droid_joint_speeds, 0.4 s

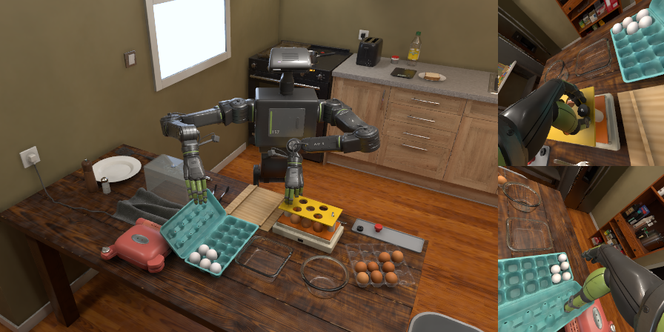R joints 79 69 -62 98 -98 71 -169, 523 -352 1055, 0 1 -100, 96 30 0, 96, tips 15 -12 123, 21 106 124, 4 106 125, -13 107 122, -28 104 102. L joints 94 18 -107 128 47 -87 110, 377 1 922, 1 0 -100, -100 10 -1, 31, tips 15 -24 124, 24 -70 126, 7 -69 125, -10 -40 66, -21 -39 59. Torso joints 421. Base. Camera 1746 -165 1910, -86 0 -52, -1 100 1

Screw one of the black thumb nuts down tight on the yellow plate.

[0.07, 0.00, -0.05, 0.00, 0.02, 0.02, 0.01, 0.00, 0.000, 0.000, 0.000, 0.000, 0.000, 0.000, 0.000, 0.000, 0.000, 0.000, 0.000, 0.000, 0.000, 0.000, 0.000, 0.11, -0.61, 0.02, -0.65, 1.06, -0.73, 1.65, 0.68, 0.000, 0.000, 0.000, 0.000, 0.000, 0.000, 0.000, 0.000, 0.000, 0.000, 0.000, 0.000, 0.000, 0.000, 0.000, -0.013, 0.000, 0.000, 0.000]
